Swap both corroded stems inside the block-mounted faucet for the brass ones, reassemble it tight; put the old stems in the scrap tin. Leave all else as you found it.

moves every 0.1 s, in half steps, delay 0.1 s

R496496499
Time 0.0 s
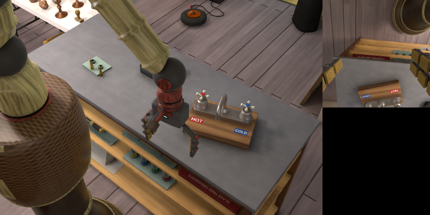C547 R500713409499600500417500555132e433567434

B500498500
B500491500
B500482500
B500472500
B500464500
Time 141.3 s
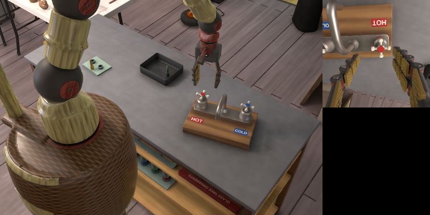C547 R536749514500600499408501539070e489595476

R494524499
hold
hold
R498516498
R500534498500498500500
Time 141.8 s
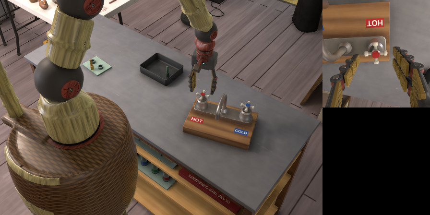C547 R535755514500600500408500539070e490598477

R498542498
R502530500500500500476
R498516498
R496504497
hold
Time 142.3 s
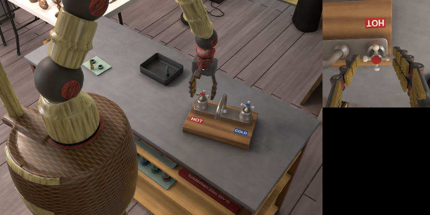C547 R535763514500600499408500539070e493603479

hold
hold
hold
R498498500
hold
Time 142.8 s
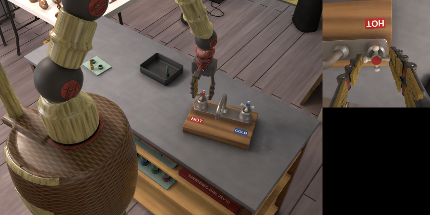C547 R535763514500600500408500539055e493603479

hold
hold
hold
R498490500
R498482500
hold
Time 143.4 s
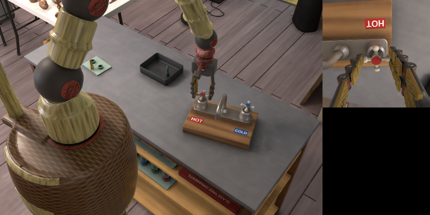C547 R535762514500600499408500539054e492603479

R498484500
hold
hold
hold
R498482500
R494470499
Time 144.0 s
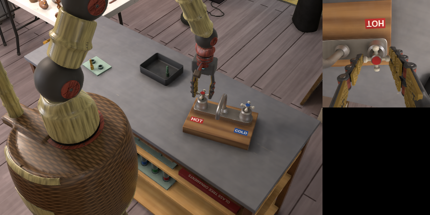C547 R535761514500600499408500539054e492602478

R480456499502504500500
R458456498500512500500
R422484497500524500500
R395518497500536500500
R383548497500546502500
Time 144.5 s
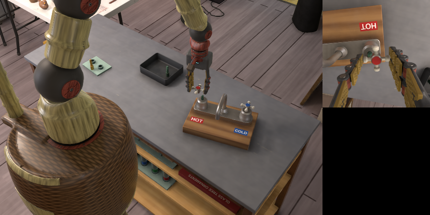C547 R528754514500600500411500546054e486595477

R389560498500550502500
R395572497500552502500
R402580494502550502500
R416586494502546500500
R430588494502540500500
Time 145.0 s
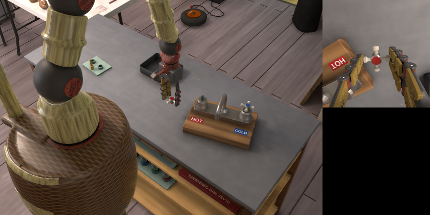C547 R498772514500600500442500581054e477605489

R456578498502528500500
R478560497502518500500
R494540499
R499526496
R500512498
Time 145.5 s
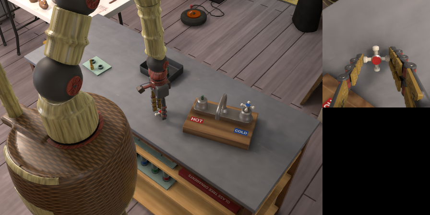C547 R490789514500600500458500591054e477618496

hold
R500498498
hold
hold
R501498496500500500516
hold
